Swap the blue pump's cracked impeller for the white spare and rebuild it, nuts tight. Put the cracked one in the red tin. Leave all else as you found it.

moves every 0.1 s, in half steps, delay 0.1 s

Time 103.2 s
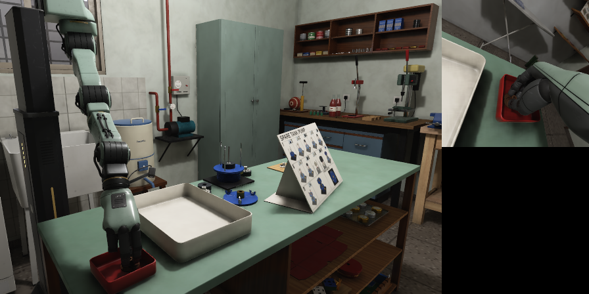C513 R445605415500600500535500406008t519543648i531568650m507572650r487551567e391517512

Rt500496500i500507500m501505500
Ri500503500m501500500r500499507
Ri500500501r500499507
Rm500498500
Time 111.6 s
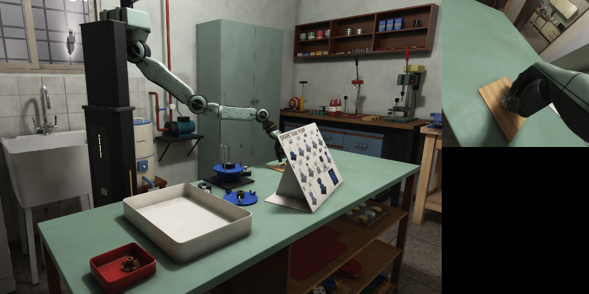C513 R587603631500600500591500460021t520536649i531577650m508576649r487548580e473529644

R497504501
hold
hold
R500500500t500502500i500498500m500499500
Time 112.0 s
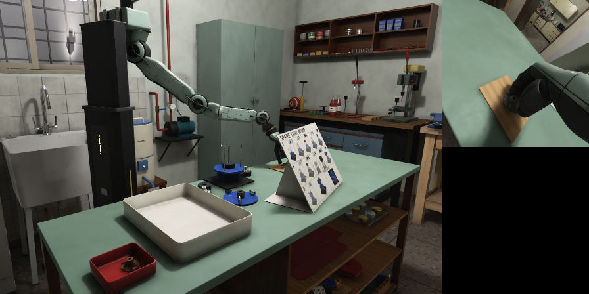C513 R587605631500600500591500459021t520536649i531577650m508576649r487548580e473529644

Rt500505500i500495500m500496500
Rt500505500i500495500
R500500500t500505500i500494500m500496500
Rt500505500i500495500m500496500
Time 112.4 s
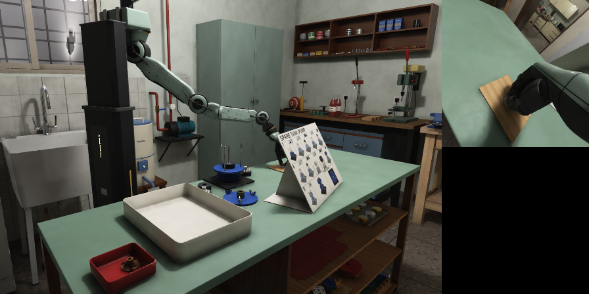C513 R587605631500600500591500459012t520541649i531572650m508573649r487548580e474529644

Rt500505500i500494500m500496500
Rt499500500i500494500m501500500
Rt500505498i499498499m500499499
Rt501513495i498496497m500495497r500500497
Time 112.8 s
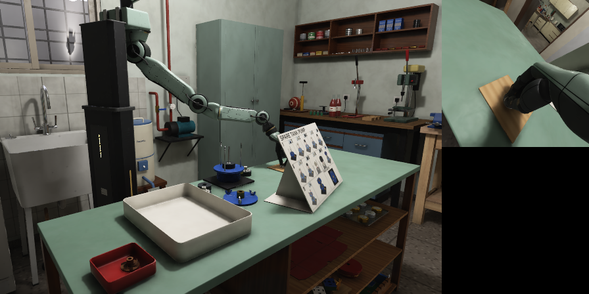C513 R587605631500600500591500459007t520542650i531567651m508570650r487548580e474529644

Rt503518494i498494497m499492497r500500496
Rt502513496i499494498m499494498
Rr500500497
Ri499493497m500494497r500500497
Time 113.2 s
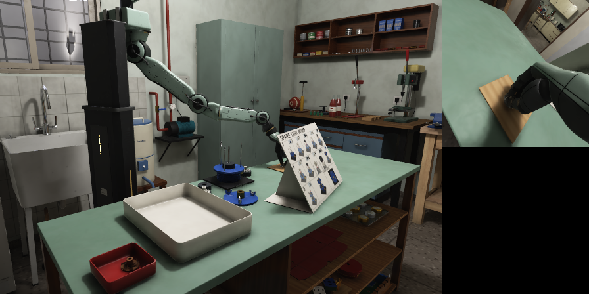C513 R587605631500600500591500459004t520545648i531567650m508570650r487549576e474529644

Rt501513496r500500497
Rm500493497r500501497
R500496500t502514495r500501497
R500482500i498493498r500501497
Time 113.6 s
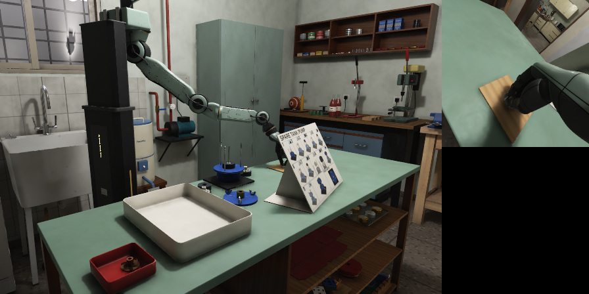C513 R587605631500600500591500459004t520545648i531567649m508570649r487549572e474529644

R498466499t502515495r500501497
R490450492i498492497
R480438485t502516494i498491496m500492496r500501498
R465442473t502517494r500501499
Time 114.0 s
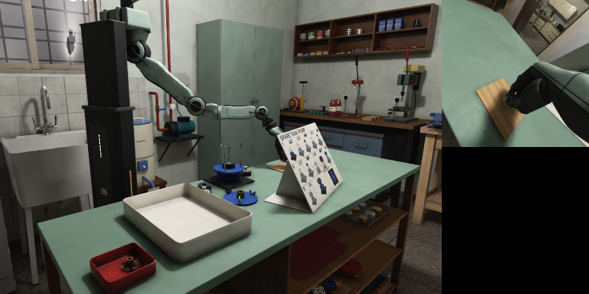C513 R586596630501600500591499459004t520545648i531567650m508570649r487550568e471532644

R450452462m499491496
R439458456
R433456449
R430456446
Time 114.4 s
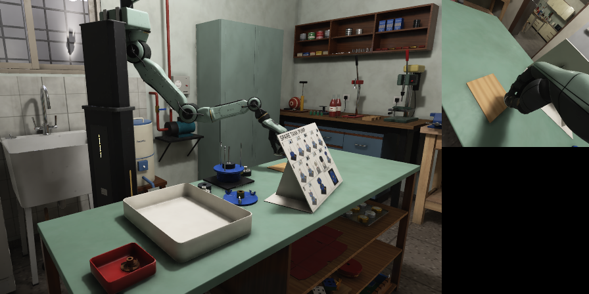C513 R574585621501600500591499459003t520546648i531566649m507569649r487551568e461541641

R428456444
R428456446
R428454446
R430454446
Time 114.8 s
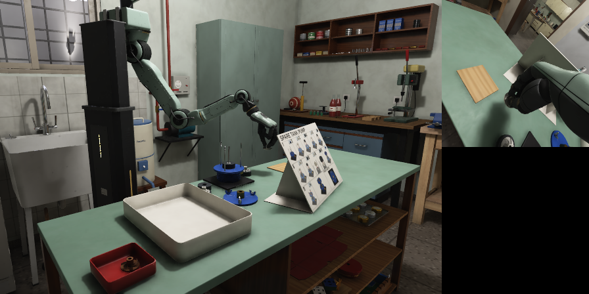C513 R558575609501600500591499460003t520546648i531566649m507569649r487551568e451549636

R430454444
R428454444
R428454446
R428456446
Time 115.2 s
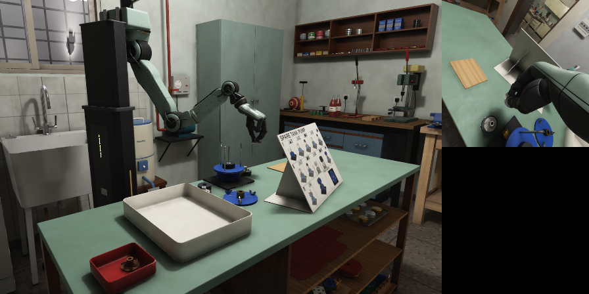C513 R542564597501600500591499460003t520546648i531566649m507569649r487551568e444552631

R428458444
R426462443
R423472440
R425484442
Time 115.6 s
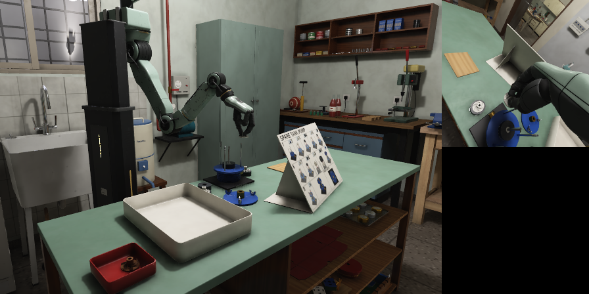C513 R528556587501600500591499460003t520546648i531566649m507569649r487551568e439554626

R431496447
R447510458t501516494
R467530474
R485540488
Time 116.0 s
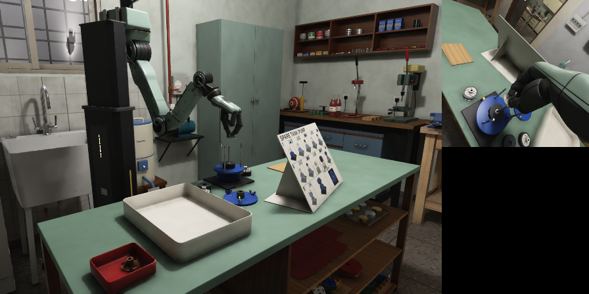C513 R512556575501600500591499460003t520546648i531566649m507569649r487551568e432556621

R495534496
R498524499
hold
hold
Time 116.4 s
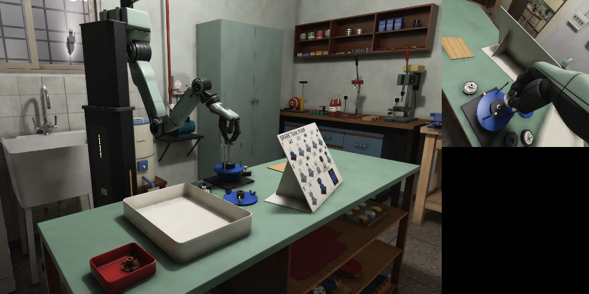C513 R511563574500600500591500460003t520546648i531566649m507570649r487551568e427558623

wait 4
R500500500
hold
Rt500516494
hold
hold
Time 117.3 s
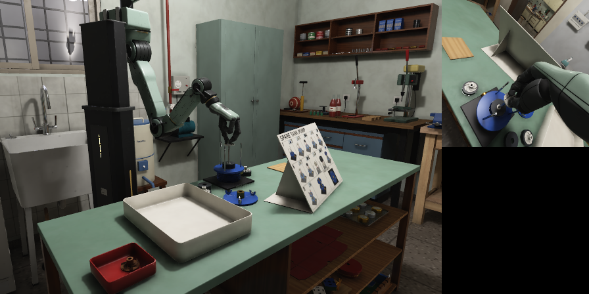C513 R511563574500600500591500459003t520546648i531566649m507570649r487551568e427558623

R499502502
R499504502
R500508500
R500512500
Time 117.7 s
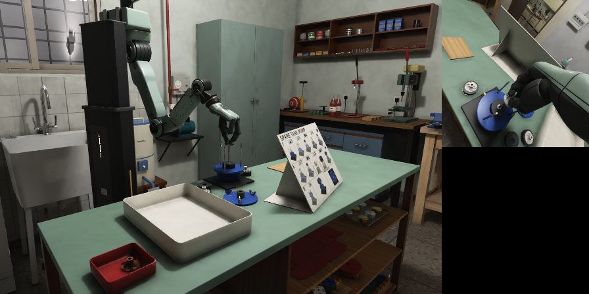C513 R511563574500600500591500459003t520546648i531566649m507570649r487551568e427558624

R498512499
R500500500
hold
hold
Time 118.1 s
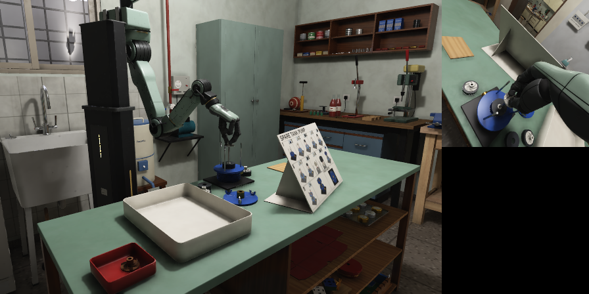C513 R511564574500600500591500459003t520546648i531566649m507570649r487551568e427558624

hold
R497500501
hold
hold
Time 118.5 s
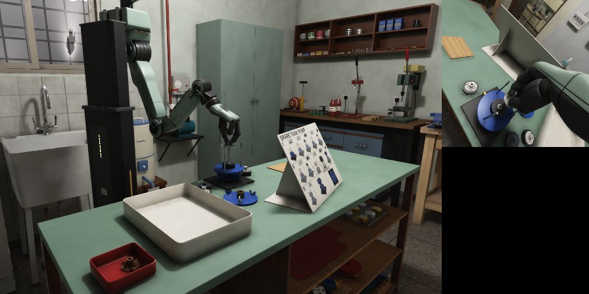C513 R511564574500600500591500459003t520546648i531566649m507570649r487551568e427558624

hold
R503500499
hold
R501500503
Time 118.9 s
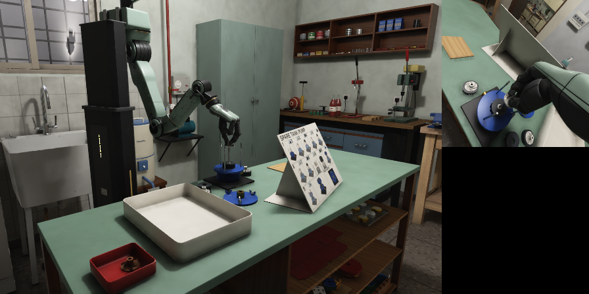C513 R511564574500600500591500459003t520546648i531566649m507570649r487551568e427558624

hold
R499502504t499515495i498492498m500490496
R497502503
R498502499
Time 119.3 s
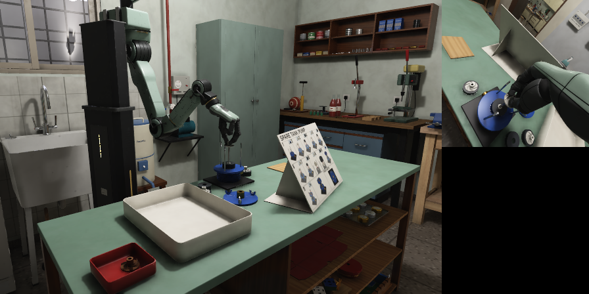C513 R511565574500600500591500459003t519546648i531566650m507570649r487551568e427558624

R499500497
R499500497
R499500497
R501500498
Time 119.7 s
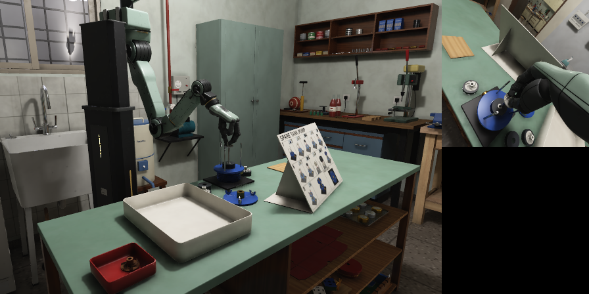C513 R511565574500600500591500459003t519545648i531565650m507569649r487551568e426558624

R503500499
Rt501516494
R502500501
R499500502
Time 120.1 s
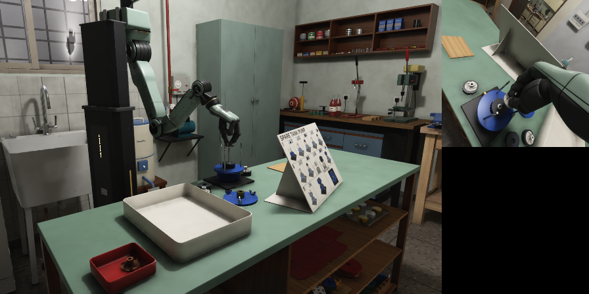C513 R511565574500600500591500459003t519545648i531565650m507569649r487551568e426558624

hold
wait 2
R500502500
R500504500
R500506500
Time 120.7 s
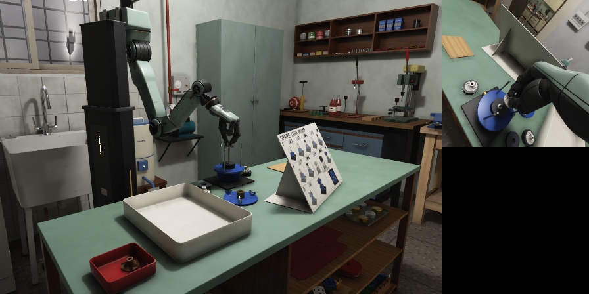C513 R511565574500600500591500459003t519545648i531565650m507569649r487551568e426558624

R500506500
hold
hold
R500512500
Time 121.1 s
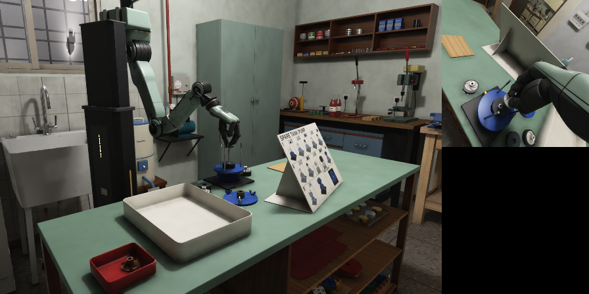C513 R511566574500600500591500459003t519545648i531565650m507569649r487551568e426559625

R500524500
R500540500
R500552500
R500554500
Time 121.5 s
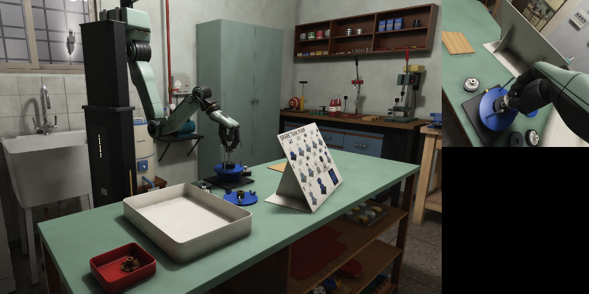C513 R511573574500600500591500459003t519545648i531565650m507569649r487551568e424560626

R500548500
R499536502
R500522500
R500512500
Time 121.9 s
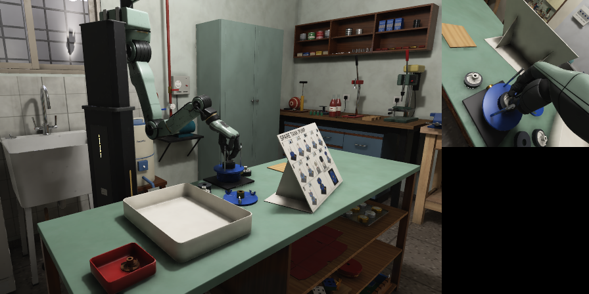C513 R511582574500600500591500459003t519545648i531565650m507569649r487551568e420561629

hold
hold
hold
Rt501508498i499497499m500495498
Rt500499500i500499500m500499500
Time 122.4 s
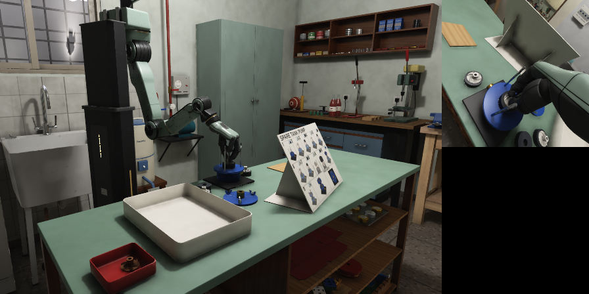C513 R511583574500600500591500459003t519545648i531565650m507569649r487551568e419562630

Ri500501500m500501500
hold
Rt500500499i500501500m500501500
Ri500501500m500501500
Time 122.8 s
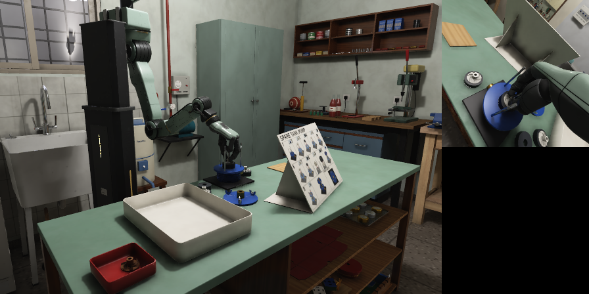C513 R511583574500600500591500459007t519543648i531567650m507570650r487551568e419562630

Rt500496500i500506500m500505500r500500501
Rt500494500i500509499m500507499r500498506
Rt500496501m501505500r500499506
Ri500503500m501501500r500499507
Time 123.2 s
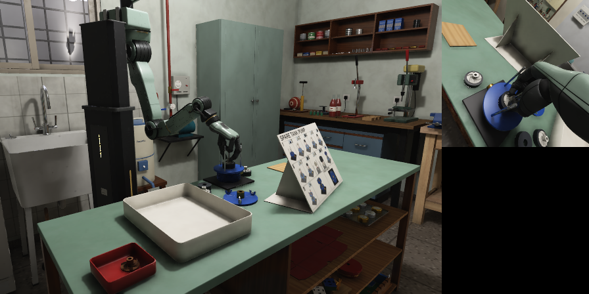C513 R511583574500600500591500459018t519538648i531574649m507576649r487550571e419562630

Rm501498501r500499506
Rr500499505
hold
hold
